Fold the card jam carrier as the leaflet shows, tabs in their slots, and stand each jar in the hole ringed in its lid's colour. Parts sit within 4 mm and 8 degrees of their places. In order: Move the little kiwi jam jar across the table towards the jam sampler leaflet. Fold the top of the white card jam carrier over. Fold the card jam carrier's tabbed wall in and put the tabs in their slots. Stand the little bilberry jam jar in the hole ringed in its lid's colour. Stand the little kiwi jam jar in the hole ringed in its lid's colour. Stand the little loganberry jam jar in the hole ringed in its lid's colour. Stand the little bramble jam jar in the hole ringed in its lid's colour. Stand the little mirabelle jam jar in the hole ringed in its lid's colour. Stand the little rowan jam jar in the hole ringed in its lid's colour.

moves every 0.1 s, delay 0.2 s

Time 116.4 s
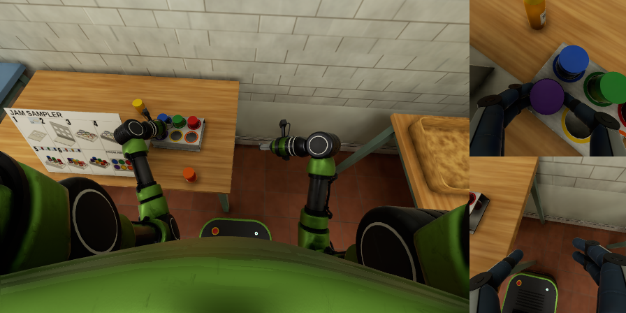C566 R539663336488584553598501521076t500453645i512546647m488546647e558653232 L416687363475587543589503545039t500527644i512472646m488471646e446654253

hold
hold
L500499499
hold
hold
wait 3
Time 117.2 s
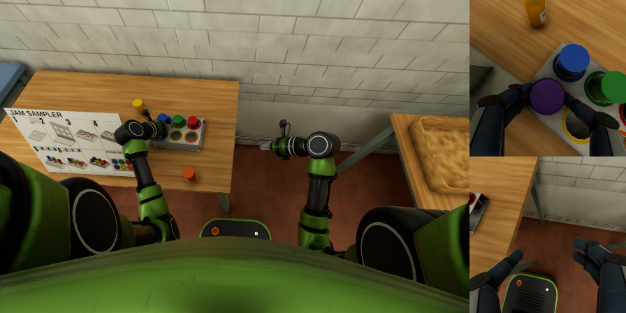C566 R539663336488584553598501521076t500453645i512546647m488546647e558653232 L416687363475587543589503545039t500527645i512472646m488471646e446654253

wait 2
Lt500486496i500512496m500513497
Lt500496499i500504499m500504499
Lt500501500i500499500m500499500
Lt500502500i500498500m500498500
Lt500503500i500497500m500497500
Lt500505500i500496500m500496500
Lt500508500i500493500m500492500
Lm500494500
Li500496500m500497500
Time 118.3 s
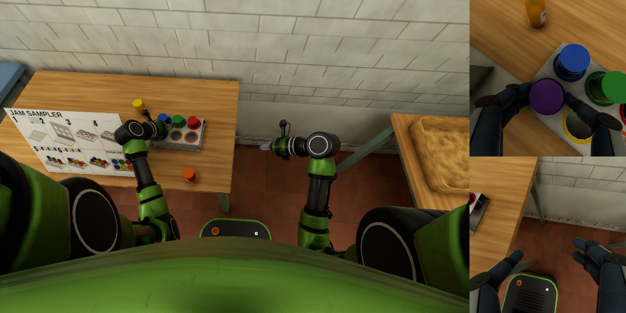C566 R539663336488584553598501521076t500453645i512546647m488546647e558653232 L416687363475587543589503545048t500532645i512468646m488467646e446654253

Lt500502501
L500497499
L500491500
L498483503500498500500t500501500i500499500m500499500
L493476511501492501500
L488474519501487501500t500502500i500498500m500498500
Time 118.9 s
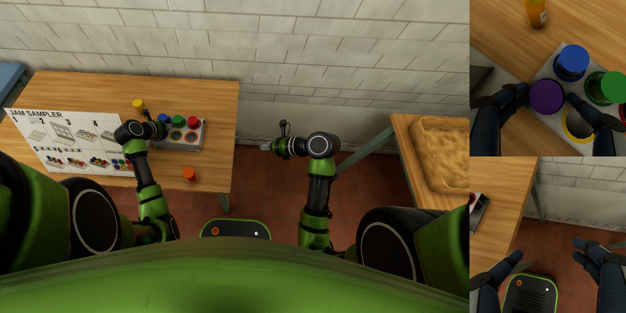C566 R539663336488584553598501521076t500453645i512546647m488546647e558653232 L416687363475587543589503545058t500538646i512463646m488463646e446654253

L483479526502482501500t500502500i500498500
L480486530502479500500t500503500i500497500m500497500
L479492532502477500500
L478494533502476501500t500503500i500497500m500497500
L478494534502476501500
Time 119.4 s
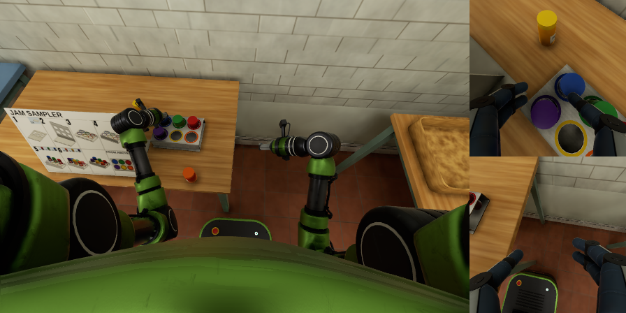C566 R539663336488584553598501521076t500453645i512546647m488546647e558653232 L411679371467586539580504560062t500540646i512461646m488461646e444653261

L478494534502476501500t500503500i500497500m500497500
L478494534502476501500t500502500
L478495534502476501500t500503500i500497500m500497500
L478495534502476501500t500502500
L478495534502476501500t500502500i500497500m500498500
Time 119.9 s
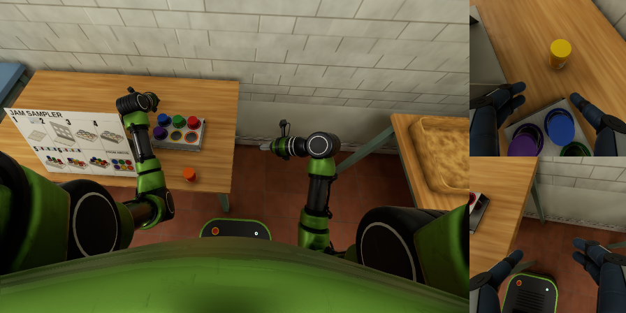C566 R539663336488584553598501521076t500453645i512546647m488546647e558653232 L402677383456585528558503582068t500543646i512458646m488458646e440650275

L480495532502477501500
L481495529502479501500t500502500m500498500
L484495524502483501500
R498500498 L488495519502487501500
R490501496500497500500 L493497511501492501500
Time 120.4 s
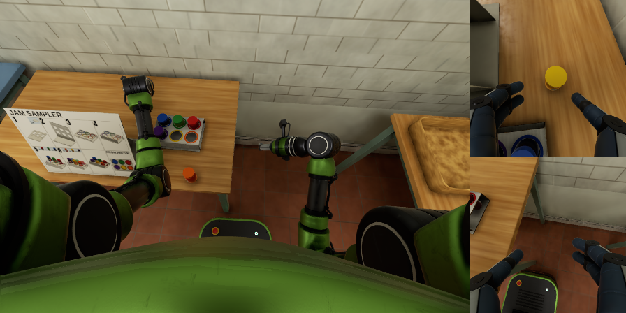C566 R539663336488584553598501521076t500453645i512546647m488546647e558653232 L392675398448585512525501597074t500546646i512455646m488455646e438643291

R479502493500494500500 L497498505501496501500
R466504489500490500500 L499498501
R455506486500488500500
R446507483500485500500
R440508481500484500500
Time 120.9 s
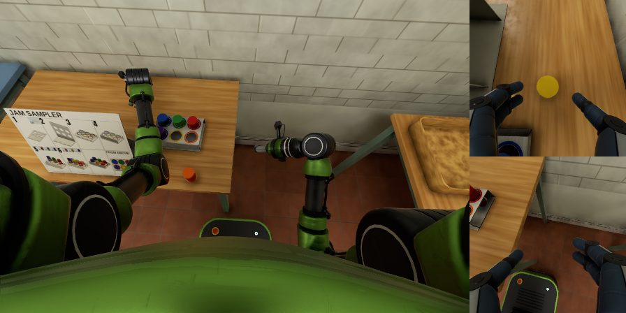C566 R534664334486584552597500526076t500453645i512546647m488546647e558653231 L389675403446584507513500599076t500547646i512455646m488454646e437639298

R437508481501482501500
R436508480501482501500
R436508480500482501500
R436508480500482501500
R435509480500482501500
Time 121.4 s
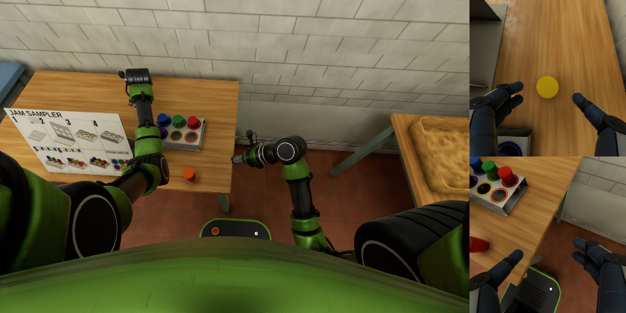C566 R510668327475584549589500546076t500453645i512546647m488546647e562653231 L389674403446584507513500599076t500547646i512455646m488454646e437639298

R435508481500482501500
R435508480500482501500
R436508481500482501500
R440507482500483501500
R446507484500484500500
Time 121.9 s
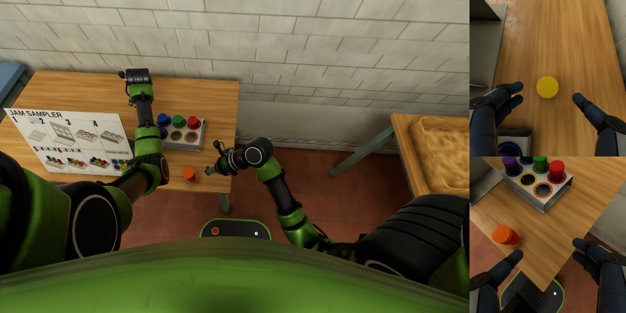C566 R484671320464584541575500566076t500453645i512546647m488546647e560654240 L389674403446584507513500599076t500547646i512455646m488454646e437639298

R455505486500487500500
R466504489500490500500
R479502493500494501500
hold
hold
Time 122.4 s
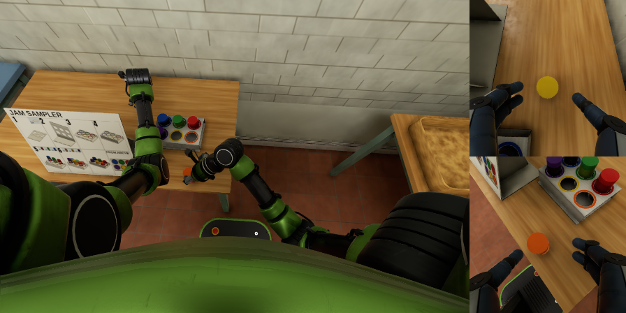C566 R463674313457584533560499580076t500453645i512546647m488546647e553654248 L389675403446584507513500599076t500547646i512455646m488454646e437639298

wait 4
R501499499
hold
R502499498
hold
hold
hold
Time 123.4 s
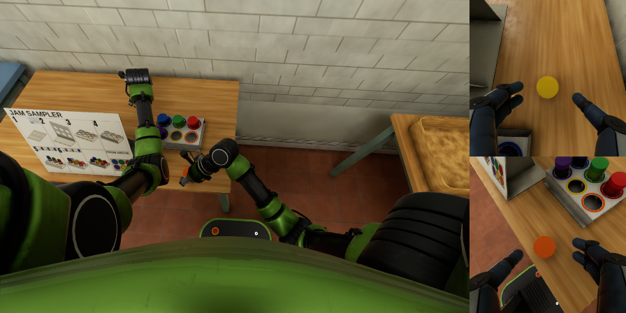C566 R460674313455584532558500581076t500453645i512546647m488546647e552653249 L389675403446584507513500599076t500547646i512455646m488454646e437639298

L500500499t500499500i500501500m500501500
L498508500t500498500i500502500m500502500
L495516500t500493500i500506500m500506500
L492524501t500498500i500502500m500502500
L490528501t500491499i500507500m500507500
L490528501t500498500i500502500m500502500
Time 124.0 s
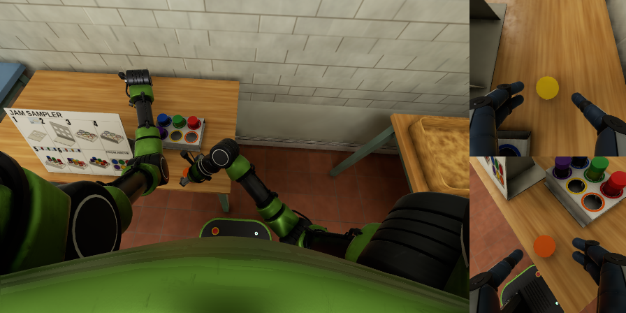C566 R460674312455584532558500581076t500453645i512546647m488546647e552654249 L388677403446584507513500599072t500545646i512456646m488456646e436639298

L491525500t500493499i500506500m500506500
L494516500t500502500i500499500m500500501
L497508499
L500502499m500498500
Lt500495500i500505500m500505499
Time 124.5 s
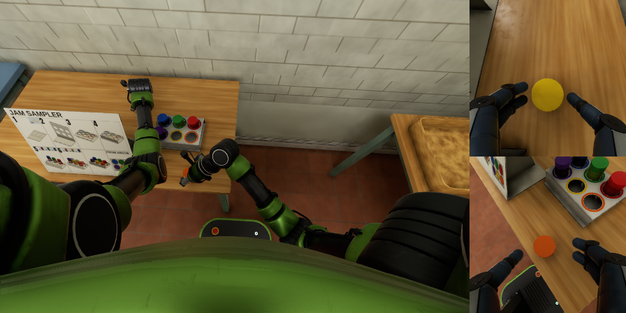C566 R460674312455584532558500581076t500453645i512546647m488546647e552653249 L385687403446584507513500599060t500538645i512462646m488461646e435638298

Lt500488500i500512500m500512499
Lm500512500
Lt500489500i500511500m500511500
Lt500495499i500504499m500504499
Lt500488497i500508498m500509498
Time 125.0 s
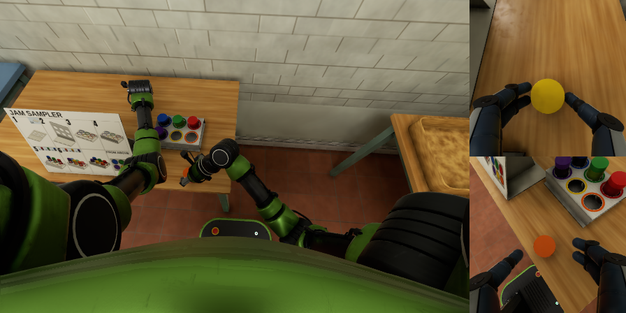C566 R460674312455584532558500581076t500453645i512546647m488546647e552653249 L384688404446584507513500599046t500532645i512469646m488469646e435638298

Lt500481494i500514496m500515496
Lt500480493i500515496m500516496
Lt500479493i500517496m500518495
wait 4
L501498499
L502497499
hold
hold
hold
L501489498
L502478498500501500500
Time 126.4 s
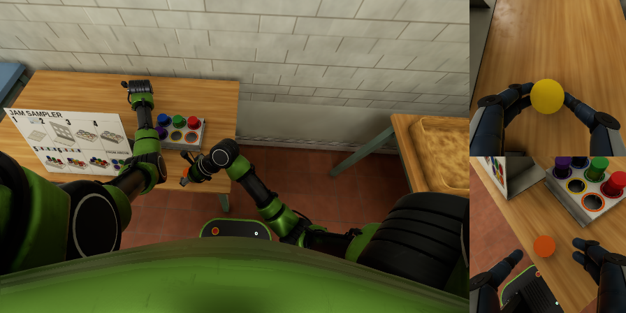C566 R460674312455584532558500581076t500453645i512546647m488546647e552654249 L385688403446584507513500599039t500528644i512472646m488471646e435638298

L505464495500505500500
L509454491500509500500
R501499499 L516446485499514500500
L523444479499518500500
L532452472499521500500
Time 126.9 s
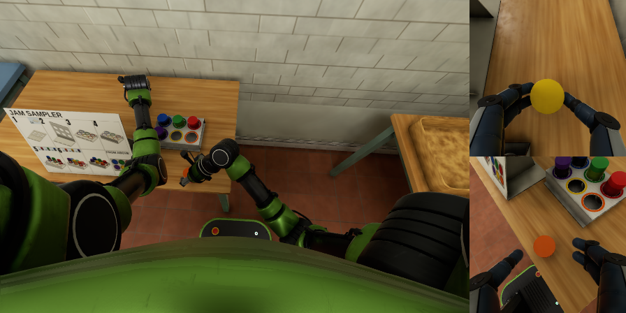C566 R460674312455584532558500581076t500453645i512546647m488546647e552653249 L386679402446584509517500599039t500528644i512472646m488471646e435640296

L539464465499523500500
L546478460499524500500
L551488456498523501500
L553495454498523501500
L554498453498522500500
